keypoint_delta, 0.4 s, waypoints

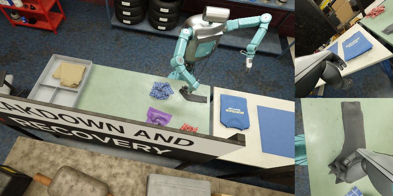R 468 1538 925, -41 60 69, 30 80 -52, 10, tips 16 35 124, 21 60 125, 4 60 125. L 1033 1362 1056, 0 100 0, -13 0 99, 44, tips 15 -18 124, 21 -76 125, 4 -76 126. Base. Camera 1585, 4 89 46, 100 -5 0

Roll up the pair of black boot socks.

R490456515511537481533551445t499487501i500511501m500511501 L500500500500500504501500495t500500500i500501500m500500500 B500500500
